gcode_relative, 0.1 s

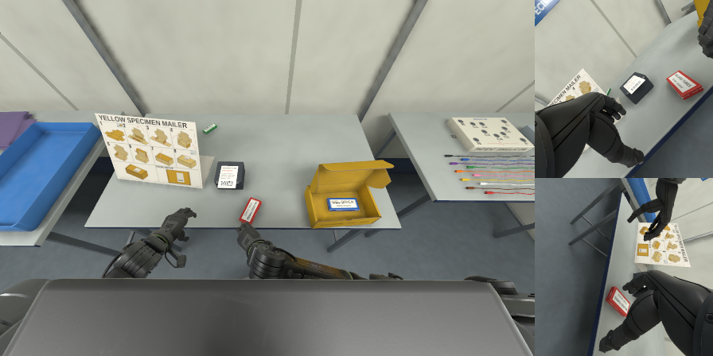R 269 46 912, 30 -26 -92, 54 84 -6, 81, tips 13 -8 104, 18 84 106, 4 87 105, -11 87 102, -24 86 87. L 309 263 924, 21 -3 -98, -97 14 -21, 62, tips 13 -2 104, 18 -76 105, 3 -77 105, -10 -77 102, -23 -79 90. Base. Head 0 57. Camera 118 4 1527, 54 0 -84, 0 -100 0

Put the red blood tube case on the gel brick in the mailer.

T1 G91 G1 X22.9 Y3.4 Z-4.7 A2.0 B2.8 C1.6 S80.6
T2 G91 G1 X0.4 Y-0.3 Z0.0 A0.0 B0.0 C0.0 S62.4
